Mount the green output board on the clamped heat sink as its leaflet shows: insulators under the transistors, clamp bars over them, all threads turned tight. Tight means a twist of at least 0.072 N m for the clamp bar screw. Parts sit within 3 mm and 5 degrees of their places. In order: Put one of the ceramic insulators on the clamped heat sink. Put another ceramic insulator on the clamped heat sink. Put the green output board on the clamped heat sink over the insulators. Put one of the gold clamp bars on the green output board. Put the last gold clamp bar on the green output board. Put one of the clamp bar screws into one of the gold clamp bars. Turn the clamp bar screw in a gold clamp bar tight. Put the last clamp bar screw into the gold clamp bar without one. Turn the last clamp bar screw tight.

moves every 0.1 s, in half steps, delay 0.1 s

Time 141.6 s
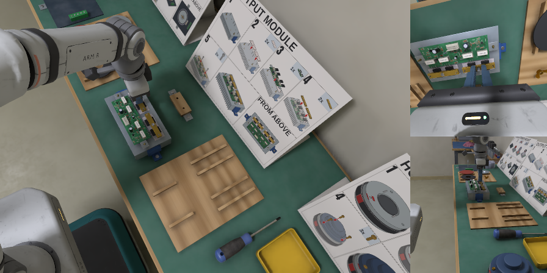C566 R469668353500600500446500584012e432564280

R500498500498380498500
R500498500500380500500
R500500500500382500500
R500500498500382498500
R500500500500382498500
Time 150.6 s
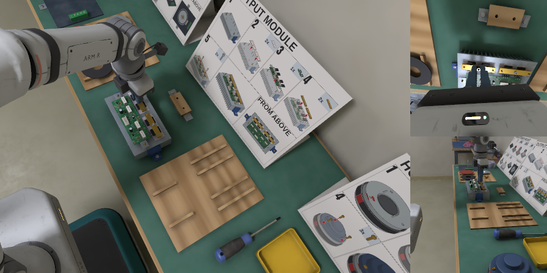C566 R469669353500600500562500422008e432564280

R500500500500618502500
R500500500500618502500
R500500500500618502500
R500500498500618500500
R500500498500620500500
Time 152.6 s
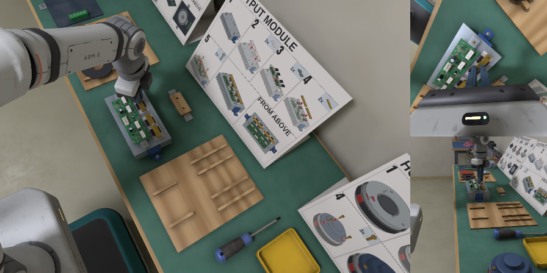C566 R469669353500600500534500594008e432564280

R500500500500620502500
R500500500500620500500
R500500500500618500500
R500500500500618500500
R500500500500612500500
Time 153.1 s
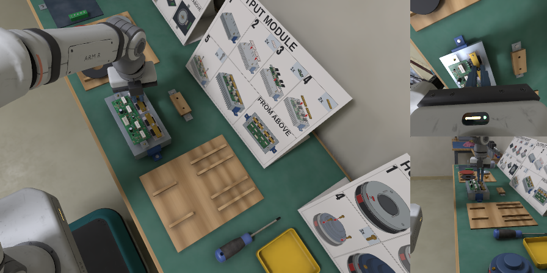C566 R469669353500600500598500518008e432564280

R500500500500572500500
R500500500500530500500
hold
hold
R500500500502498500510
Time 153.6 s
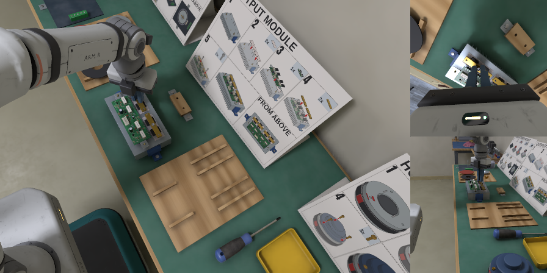C566 R469669353500600500597500475008e432564281

R500500500500498500505
R500500500500500500500
hold
R500498500500492500500
R500496500500454500500
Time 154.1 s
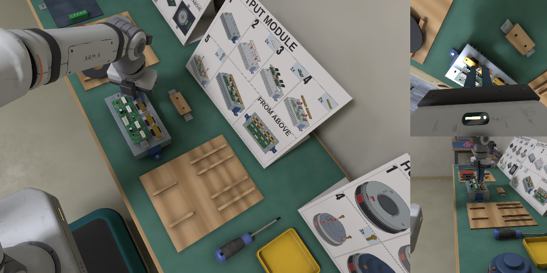C566 R469669353500600500597500476013e432564280

R500496500500412500500
R500496498500388498500
R500498500500382498500
R498500500500380500500
R500500500498380500500
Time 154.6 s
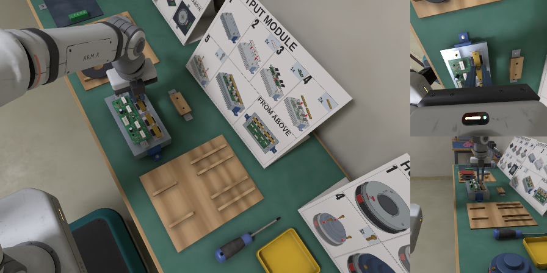C566 R469668353500600500584500554013e432564280

R500500500500382500500
R500500500500382500500
R500500500500382500500
R500500500500380498500
R500500500500382498500
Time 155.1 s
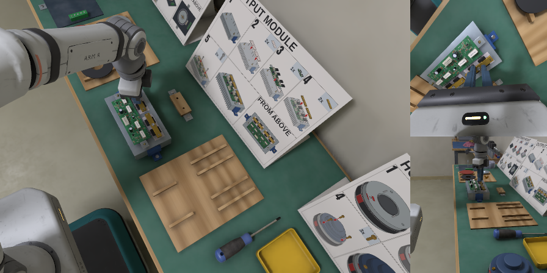C566 R469668353500600500495500600013e432564280

R500500498500382498500
R500500500498382500500
R500498500498380500500
R500498500500380498500
R500500500500382498500
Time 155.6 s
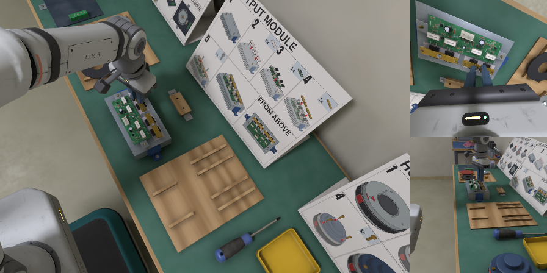C566 R469668353500600500411500546013e432564280

R500500500500382498500
R500500500498382500500
R500500498498382500500
R500500500500382500500
R500500500500380498500
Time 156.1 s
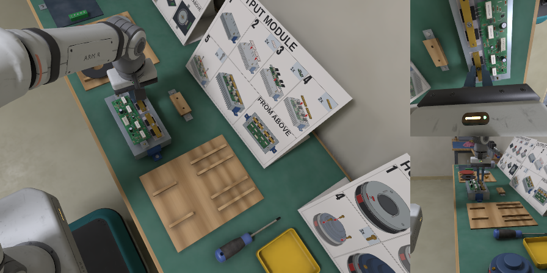C566 R469669353500600500415500447013e432564280

R500498500500380498500
R498498500500382498500
R500500500500382500500
R500502500500382500500
R500504500500382500500
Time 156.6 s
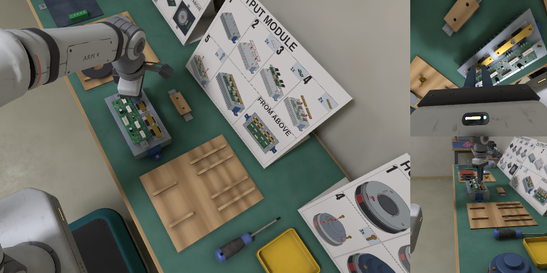C566 R469668353500600500504500400013e432564280

R500504500500382498500
R500502500500388498487
R500500500500428500500
R500500500500470500500
hold
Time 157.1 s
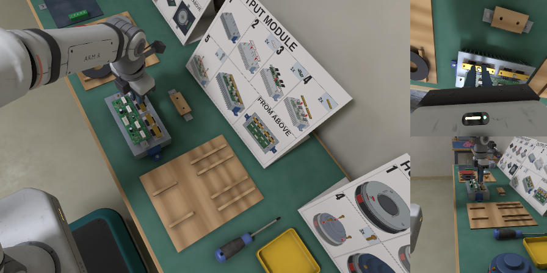C566 R469669353500600500577500436009e432564280

hold
hold
R500500500500508500500
R500500500500546500500
R500500500500590500500
R500500500500614500500
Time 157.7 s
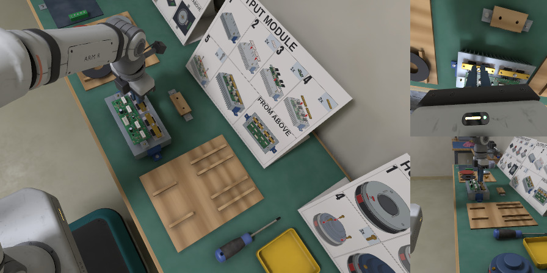C566 R469669353500600500569500428008e432564280

R500500500500618502500
R500500500500618502500
R500500500502618502500
R500500500500618500500
R500500500500620500500
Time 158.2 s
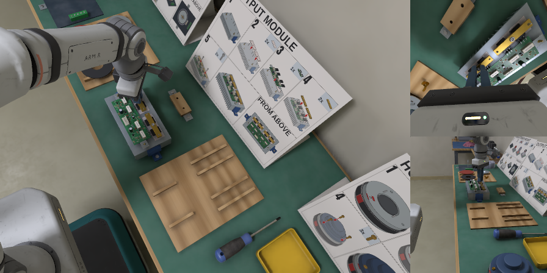C566 R469669353500600500475500403008e432564281

R500500500500620500500
R500500500502618500500
R500500500502618500500
R500500500502620502500
R500500498500620502500
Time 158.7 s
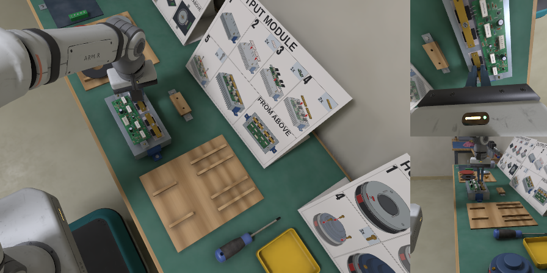C566 R469669353500600500404500473008e432564280

R500500500500620502500
R500500500500618500500
R500500500502618500500
R500500500502618500500
R500500500502620502500
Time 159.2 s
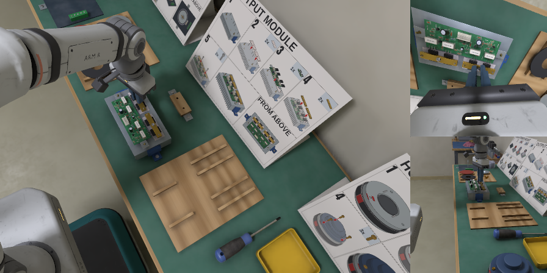C566 R469669353500600500428500569008e432564281

R500500500502620502500
R500500500502618502500
R500500500500618500500
R500500500500620500500
R500500500500620500500
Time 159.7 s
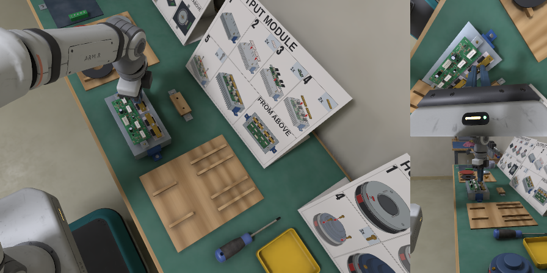C566 R469669353500600500524500597008e432564281

R500500500502618500500
R500500500502618500500
R500500500502618500500
R500500500502620502500
R500500500502612502500
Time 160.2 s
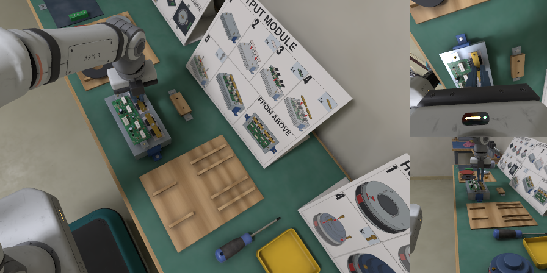C566 R469669353500600500596500529008e432564280

R500500500500572500500
R500500500500530500500
hold
hold
R500500500500500500510
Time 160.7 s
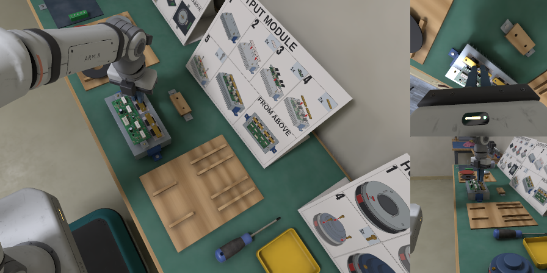C566 R469669353500600500597500475008e432564280

R500500500500500500505
hold
hold
R500500500500492500500
R500498500500452500500
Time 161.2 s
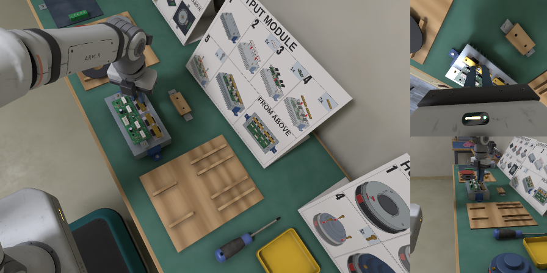C566 R469669353500600500597500475013e432564280

R500494500500410498500
R500494500500386498500
R498498500500382500500
R500500500498382500500
R500500500500382500500
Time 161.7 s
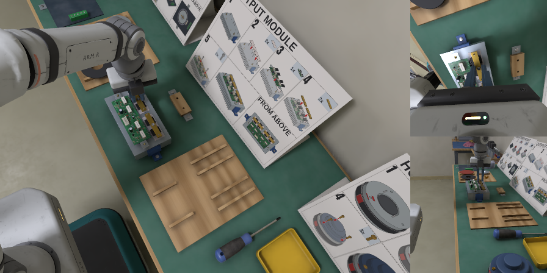C566 R469668353500600500589500546013e432564280

R500500500500382500500
R500500498500382498500
R500500500500382498500
R498498500500380500500
R500500500498380500500
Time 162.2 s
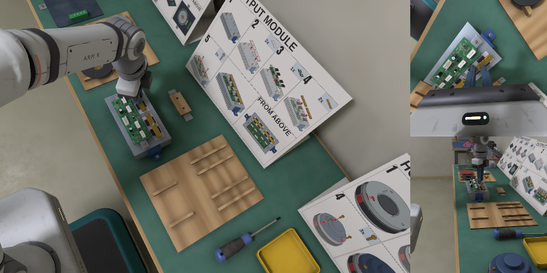C566 R469668353500600500506500600013e432564280

R500500500498382498500
R500500500500382498500
R500498500500382500500
R500500498500382500500
R500500500500382498500
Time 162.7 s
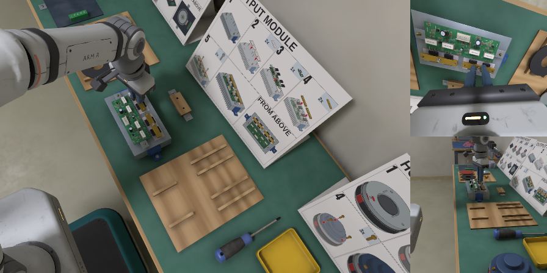C566 R469668353500600500416500555013e432564280

R500500500500380498500
R500500500498380498500
R500500500498382500500
R500498500500382500500
R500498500500382500500
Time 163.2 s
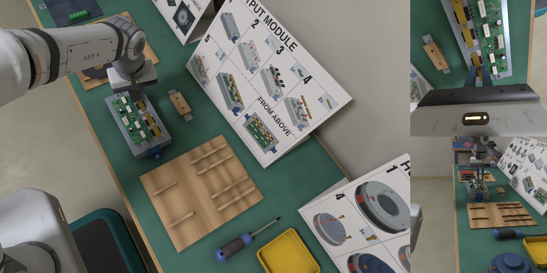C566 R469669353500600500411500455013e432564280

R500500500500382498500
R500500500500382498500
R500500500500380498500
R500502498500380498500
R500506500500382500500
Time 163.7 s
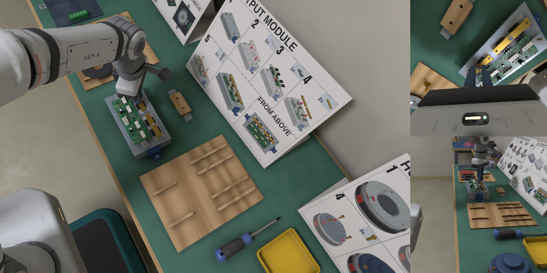C566 R469668353500600500493500400013e432564280

R500504500498382500500
R500502500500390498487
R500500500500428498500
R500500500500470500500
hold
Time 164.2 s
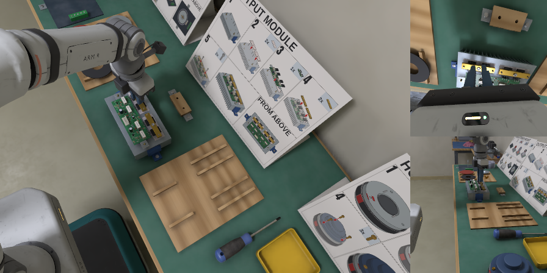C566 R469669353500600500576500434012e432564280

hold
hold
R500500500500508500500
R500500500500546500500
R500500500500590500500
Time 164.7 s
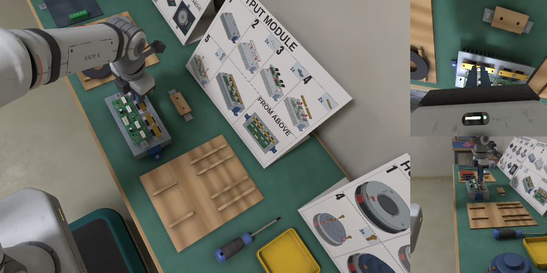C566 R469669353500600500574500433007e432564280

R500500500502614500500
R500500500502618500500
R500500500500618500500
R500500500500618502500
R500500500500618502500
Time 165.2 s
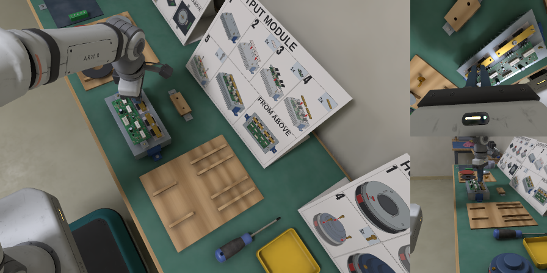C566 R469669353500600500485500401008e432564280

R500500498500618502500
R500500498500620500500
R500500498500620500500
R500500498500618500500
R500500498502618502500
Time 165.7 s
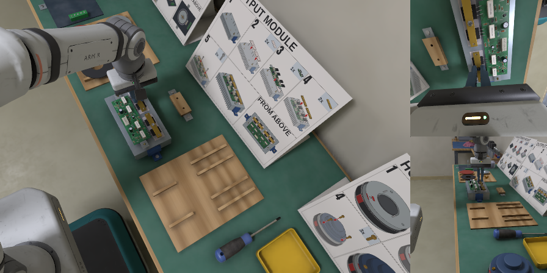C566 R469669353500600500407500463008e432564281

R500500498502620502500
R500500498500620502500
R498500498500618500500
R498500498500618500500
R498500498500618502500
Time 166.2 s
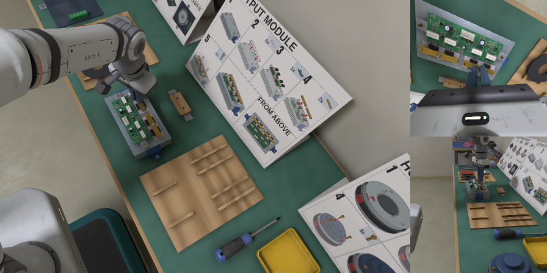C566 R469669353501600500421500561008e432564280

R498500498502620502500
R498500500502620502500
R498500500500620502500
R500500500500620502500
R500500500500620500500
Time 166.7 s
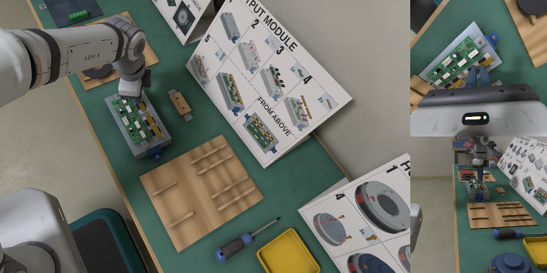C566 R468669353500600500514500599008e432564280

R500500498500620500500
R500500498500618500500
R500500498500618502500
R500500498502620502500
R498500500500620500500
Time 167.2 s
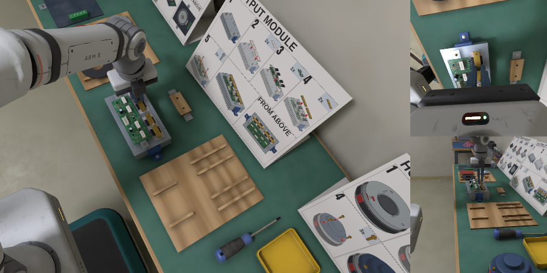C566 R469669353500600500592500539007e432564281

R498500500500612500500
R498500500500574500500
hold
hold
hold
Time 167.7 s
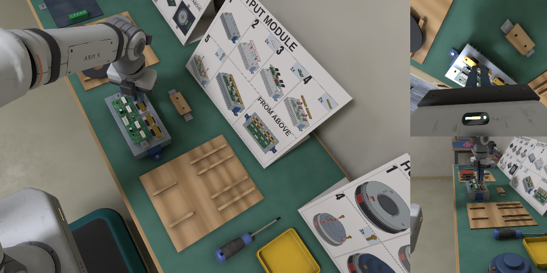C566 R469669353500600500597500476007e432564280

R500500500500500500510
R500500500500500500505
hold
hold
R500500500500476500500
R500496500500430500500
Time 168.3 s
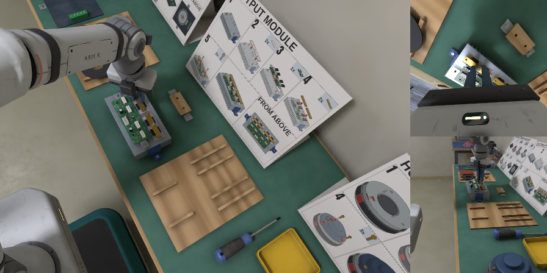C566 R469669353500600500597500477012e432564280

R500494500500396500500
R500494500500384500500
R500498500500382500500
R500500500500382498500
R500500500500382498500
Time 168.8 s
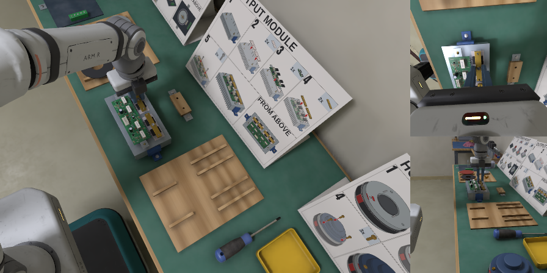C566 R469668353500600500578500563012e432564280

R498500500500382500500
R500502500498380500500
R500504500498380500500
R500504500500382498500
R500504500500382500500
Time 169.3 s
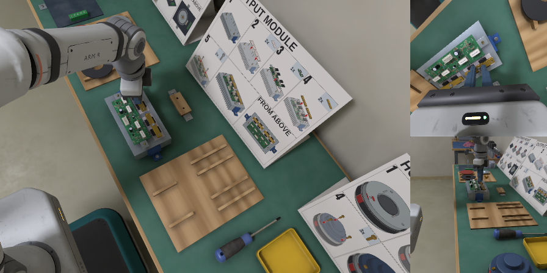C566 R469669353500600500484500599012e432564280

R500502500500406500487
R500502500500450500500
hold
hold
R500502500500526500500
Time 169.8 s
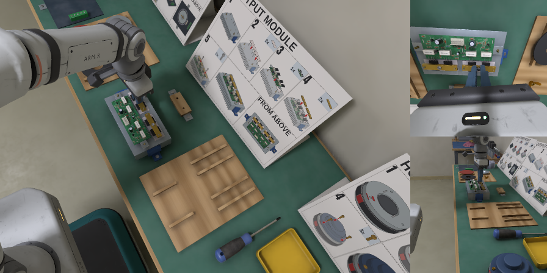C566 R468669353500600500436500577007e432564280

R500502500500570500500
R500502500500606500500
R500502500500618502500
R500502500500620502500
R500502500500620500500
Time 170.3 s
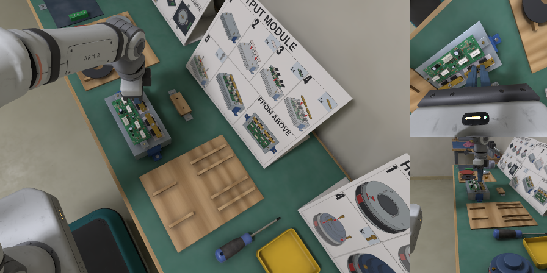C566 R469669353500600500502500600008e432564281

R500502500502620500500
R500502500502620500500
R500502498502620502500
R498502500500620502500
R498502500500620500500
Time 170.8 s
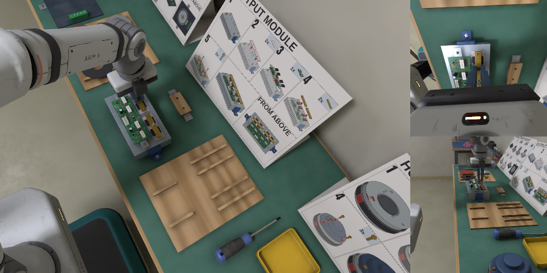C566 R469669353500600500588500548008e432564280

R498502500500620500500
R498502500502596500500
R498502500500550502500
hold
R500504500500502500500
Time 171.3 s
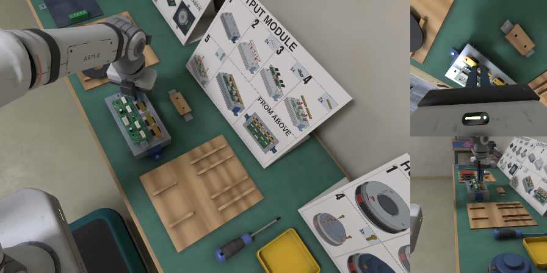C566 R469669353500600500597500476007e432564280

hold
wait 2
R500504500500500500510
R500504500500500500506
hold
hold
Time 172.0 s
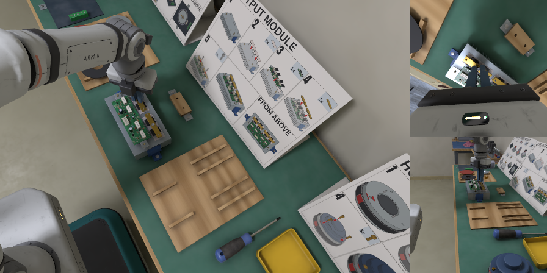C566 R469669353500600500597500475012e432564280

hold
hold
R500500500500474500500
R500496500500430500500
R500494500500394500500
R500496500500382500500
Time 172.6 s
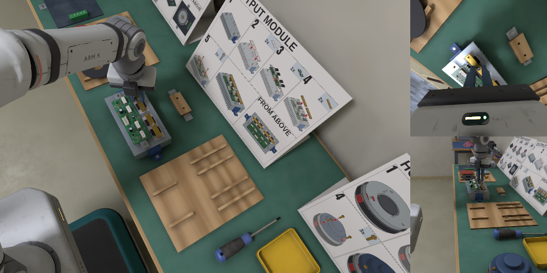C566 R469669353500600500600500505013e432564280

R500498500500382498500
R500500500500382498500
R500498500500380498500
R500500500498380500500
R500502500498382500500
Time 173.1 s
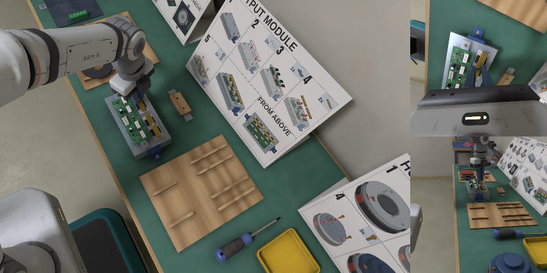C566 R469668353500600500545499589013e432564280

R500506500500382500500
R500506500500382498500
R500504500500382498500
R500502500500406500487
R500502500500450500500
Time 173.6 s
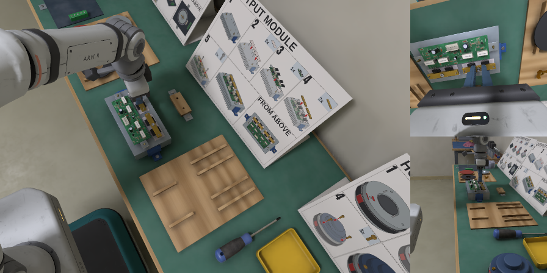C566 R468669353500600500447500585013e432564280

hold
hold
R500502500500526500500
R500502500500570500500
R500502500500606500500
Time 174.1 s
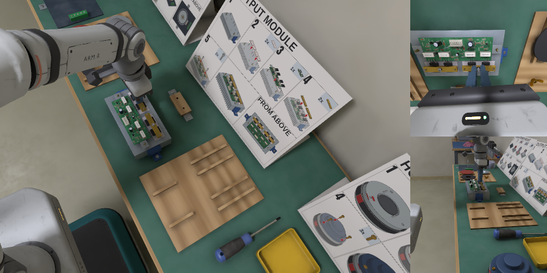C566 R469669353500600500453500588008e432564280

R500502500500620502500
R500502500500620502500
R500502500500620502500
R500502498500620500500
R500502500502622500500
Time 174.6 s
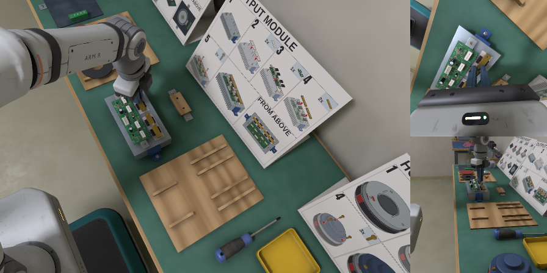C566 R469669353500600500543500590008e432564281

R498502500502622500500
R498504500500620502500
R498504500500620502500
R500504500500620502500
R498504500500596500500
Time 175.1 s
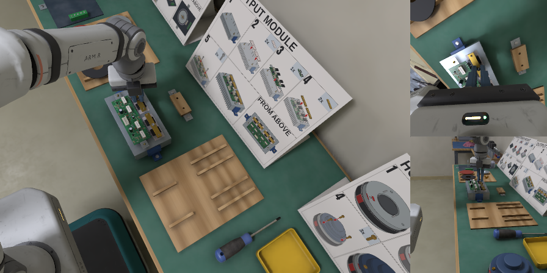C566 R469669353500600500600500508008e432564281

R500504500500550500500
R500504500500516500500
hold
hold
R500504500500500500510
R500504500500500500508
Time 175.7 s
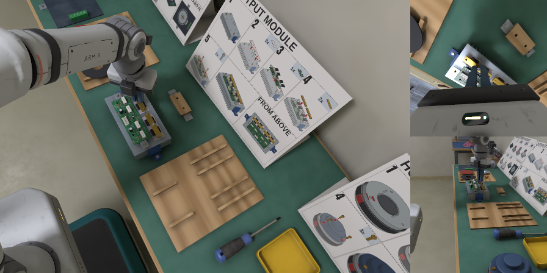C566 R469669353500600500597500476008e432564281

hold
hold
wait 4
R500488500
R498472498500500500540
R495448491500500500540
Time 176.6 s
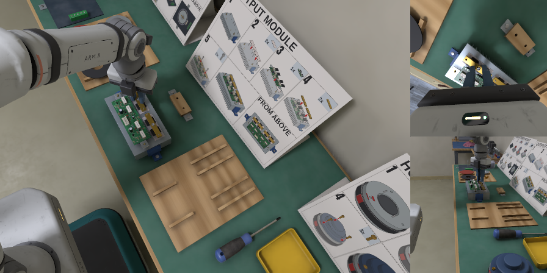C566 R469669353500600500597500476016e432564280

R488432479500500500540
R481416464500500500540
R475410449500500500540
R471408443500500500532
R473416445
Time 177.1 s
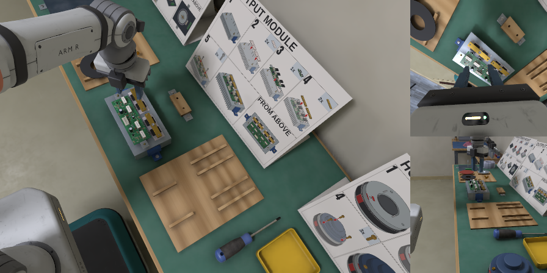C566 R465651346500600500597500476047e426558269

R480438460
R486460475
R493482489
hold
hold
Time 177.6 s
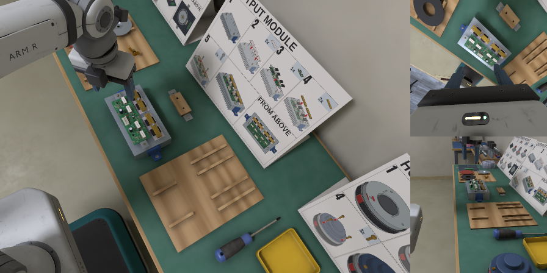C566 R461637337500600500597500475070e420554256

hold
hold
hold
hold
hold
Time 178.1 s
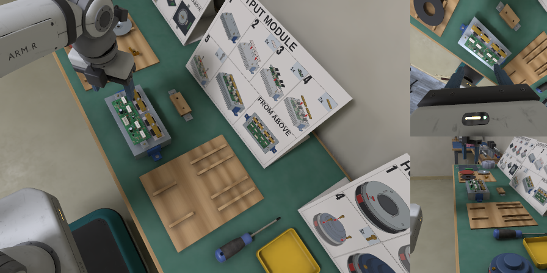C566 R461637337500600500597500476070e420554257

hold
hold
hold
hold
